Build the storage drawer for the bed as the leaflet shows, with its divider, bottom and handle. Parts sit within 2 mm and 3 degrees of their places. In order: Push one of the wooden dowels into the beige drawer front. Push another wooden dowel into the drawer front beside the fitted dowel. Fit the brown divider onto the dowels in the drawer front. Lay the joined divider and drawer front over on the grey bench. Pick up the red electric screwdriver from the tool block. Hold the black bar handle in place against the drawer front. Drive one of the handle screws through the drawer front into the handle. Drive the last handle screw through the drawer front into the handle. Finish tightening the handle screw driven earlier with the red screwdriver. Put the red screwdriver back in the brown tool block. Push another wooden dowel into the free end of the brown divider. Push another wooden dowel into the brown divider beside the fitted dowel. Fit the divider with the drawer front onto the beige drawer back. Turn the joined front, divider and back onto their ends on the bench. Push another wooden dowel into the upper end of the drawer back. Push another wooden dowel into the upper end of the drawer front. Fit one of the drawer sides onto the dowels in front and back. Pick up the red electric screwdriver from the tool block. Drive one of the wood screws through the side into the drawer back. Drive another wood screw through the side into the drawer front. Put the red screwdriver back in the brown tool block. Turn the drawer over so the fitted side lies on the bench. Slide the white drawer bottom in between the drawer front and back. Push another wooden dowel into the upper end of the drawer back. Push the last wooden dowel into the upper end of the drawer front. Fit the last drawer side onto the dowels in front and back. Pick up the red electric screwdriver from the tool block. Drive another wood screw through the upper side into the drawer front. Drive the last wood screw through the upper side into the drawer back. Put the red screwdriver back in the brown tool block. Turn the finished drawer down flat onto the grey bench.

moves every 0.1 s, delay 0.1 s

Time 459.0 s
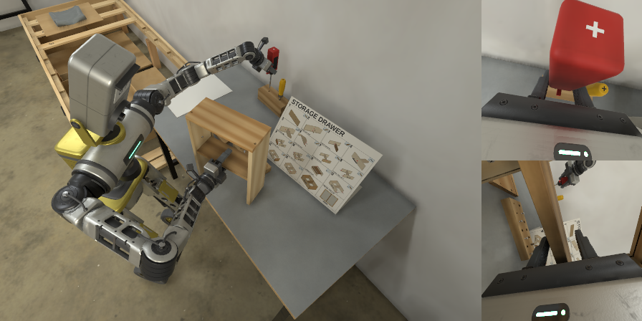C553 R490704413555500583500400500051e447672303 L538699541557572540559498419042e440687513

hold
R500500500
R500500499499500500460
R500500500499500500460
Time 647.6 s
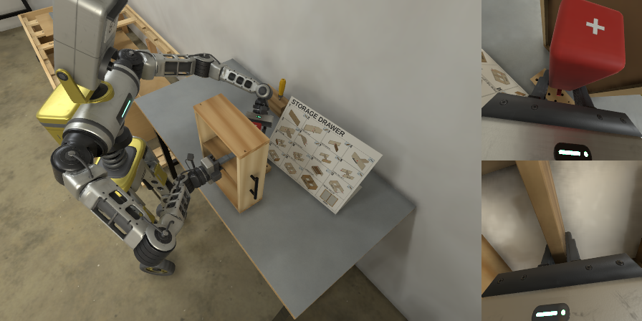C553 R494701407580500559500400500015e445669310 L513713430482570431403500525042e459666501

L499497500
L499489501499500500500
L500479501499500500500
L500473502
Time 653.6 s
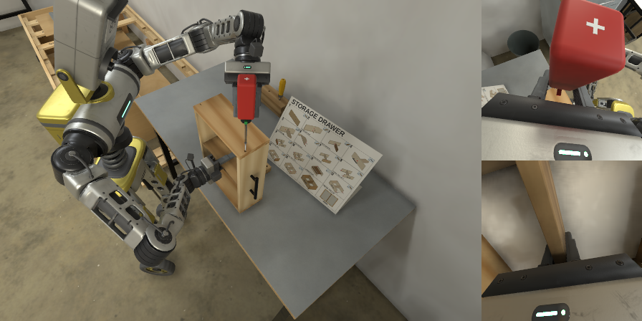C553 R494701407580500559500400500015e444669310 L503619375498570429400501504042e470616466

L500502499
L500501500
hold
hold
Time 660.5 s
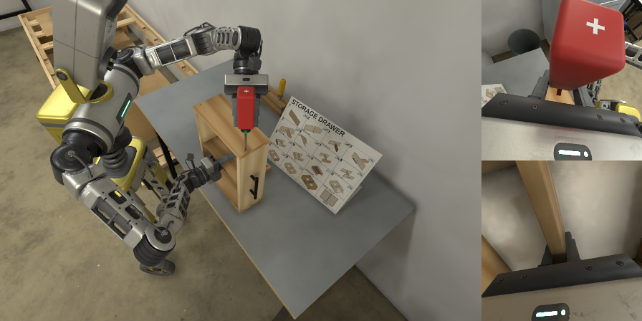C553 R494701407580500559500400500015e444669310 L503628375499569428400501502042e471621471

hold
hold
hold
hold
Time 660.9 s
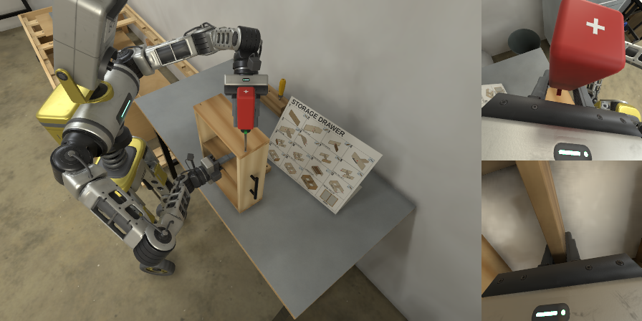C553 R494701407580500559500400500015e445669310 L503628375500569428400501501042e471621471

hold
L500513499
L500511499
L500506499503502501500
L500500499501502501500
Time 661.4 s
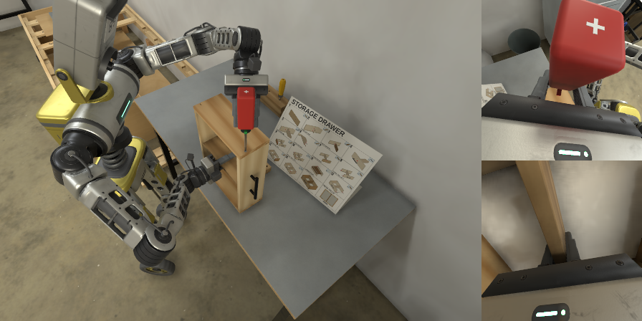C553 R494701407580500559500400500015e445669310 L503628375499570428400501502042e471621470

L500492499
L501482501
L506473506499502499500
L514470514498503499500
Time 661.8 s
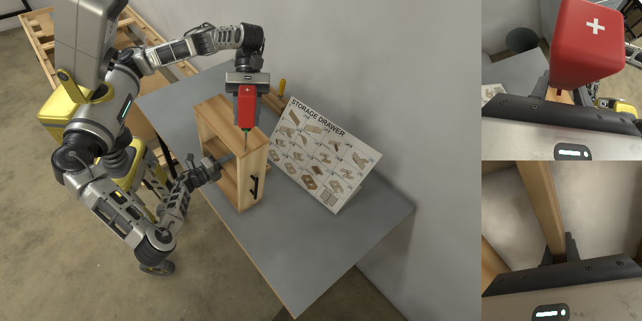C553 R494701407580500559500400500015e445669310 L503623375497570429400500504042e470618467

L524478524499504499500
L531490532499506499500
L531508537499507499500
L527524539499506499500
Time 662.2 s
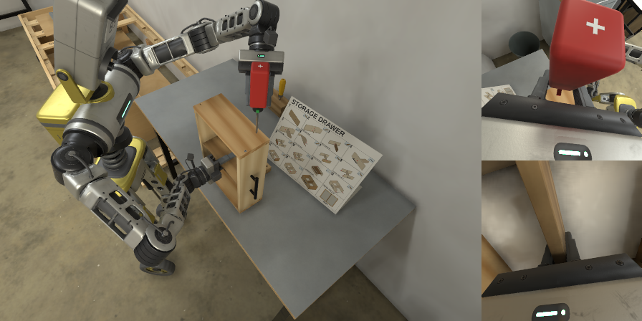C553 R494701407580500559500400500015e445669310 L514616386493569428401501512042e470616464

L521538537500505499500e506519520
L515546533500505500500e505524525
L509550529501505500500
L506552527501504500500
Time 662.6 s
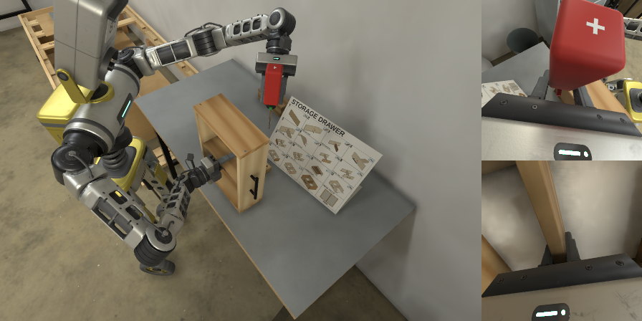C553 R494701407580500559500400500015e444669310 L522633401487569429402502520042e472626473

L503553525500504500500
L501554524500504501500
L499555522500503501500e497529522
L498556521501503500500
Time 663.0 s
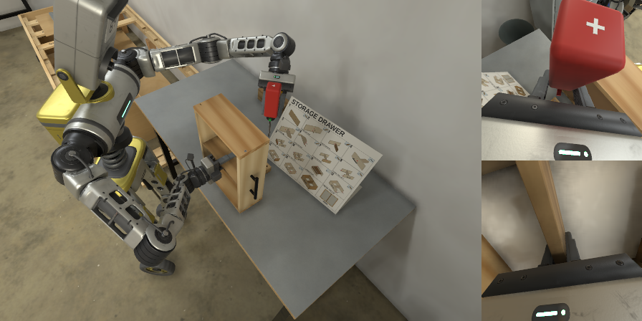C553 R494701407580500559500400500015e444669310 L524656411483569430403502525042e471640483

L497556521501503500500
L496555520500503501500
L495555519500503501500
L495555518500503500500e493523509
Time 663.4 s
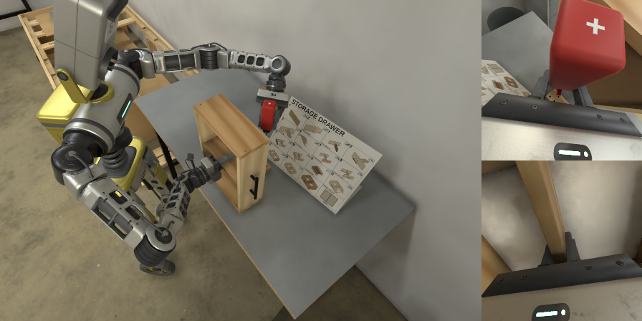C553 R494701407580500559500400500015e444669310 L522677419480570431404501529042e469650488

L495552515500502500500e494521506
L495547511501502500500e495519502
L497537506e498515497
L499526502e500510495
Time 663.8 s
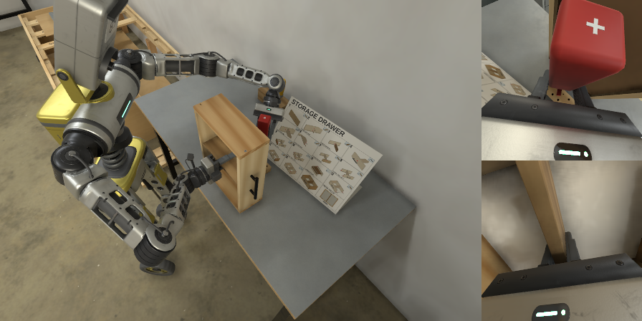C553 R494701407580500559500400500015e444669310 L520702426477570433406500533042e466661490

L500515499
L500509498
L500503499
hold
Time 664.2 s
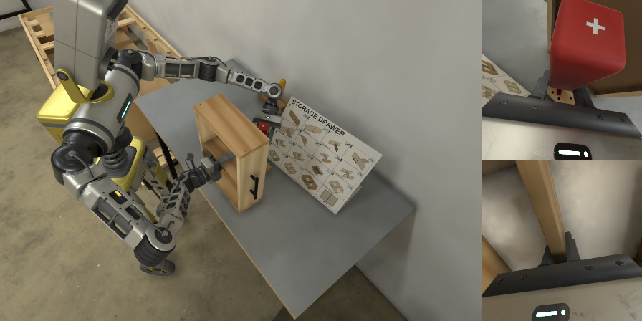C553 R494701407580500559500400500015e444669310 L520709425477570433406500533042e466663489

hold
hold
L500499500499500501500
hold
L500499500
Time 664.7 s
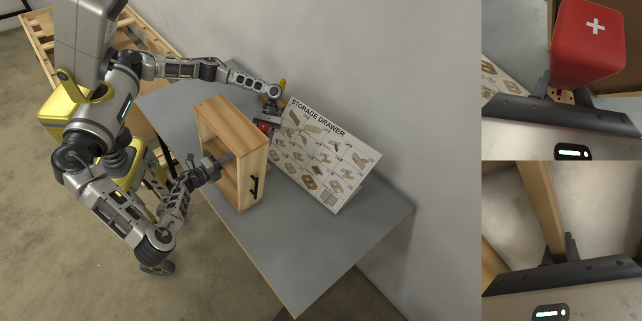C553 R494701407580500559500400500015e444669310 L520709426476570432406500533042e466663488

hold
L500499499
L501500497
L501501493
L502502489500500499500
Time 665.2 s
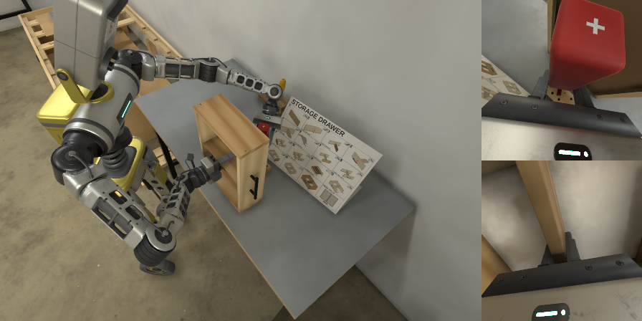C553 R494701407580500559500400500015e444669310 L520709425476570432406500533042e466663487

L503503487
L503504488
L502504490
L501504494
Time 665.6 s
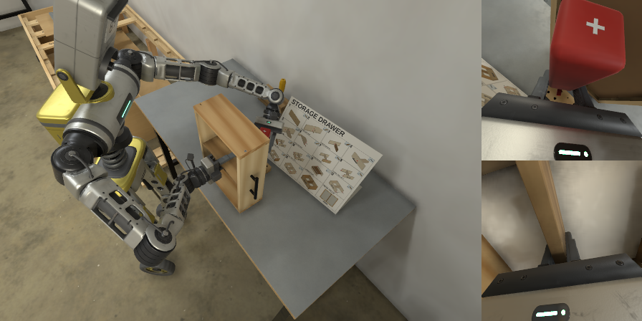C553 R494701407580500559500400500015e444669310 L521711419477570432406501533042e468664483

L500504497
L500504500
L500504501
L500505501501500500500
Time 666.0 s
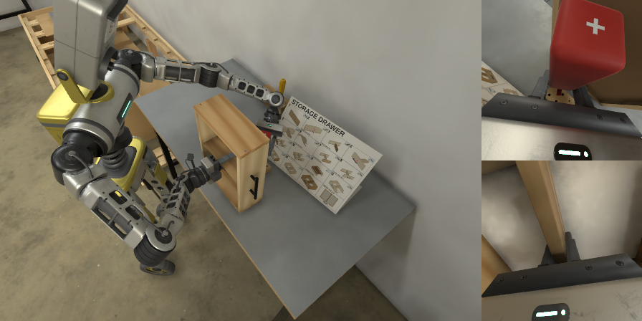C553 R494701407580500559500400500015e445669310 L522712418477570432406501533042e468664482

hold
hold
hold
hold
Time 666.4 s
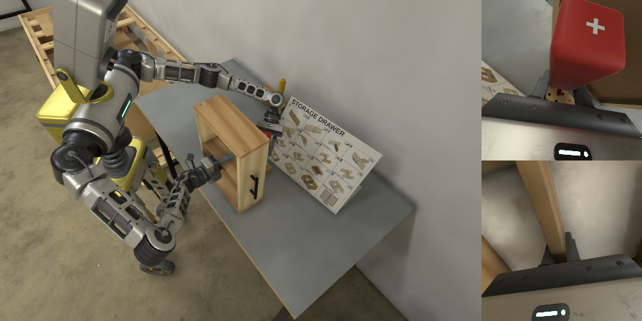C553 R494701407580500559500400500015e445669310 L522713418477570432406501533042e468664481

L499502500
L499500500
L499494501500500500500
L500485501
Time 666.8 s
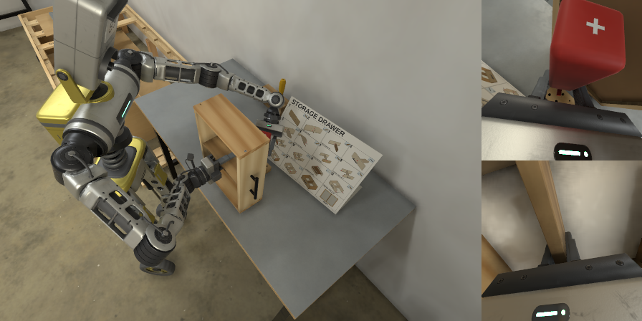C553 R494701407580500559500400500015e445669310 L522713418477570433406501533042e468664481

L500476501499500500500
L499472502
L497470508e498486516
L493466518
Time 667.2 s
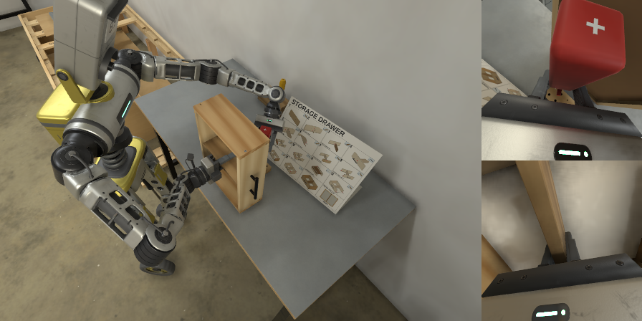C553 R494701407580500559500400500015e444669310 L521703419477570432406501533042e468660486

L489461527500499500500
L484457533499498500500
L481456535499498501500
L479455535500498501500e481482536
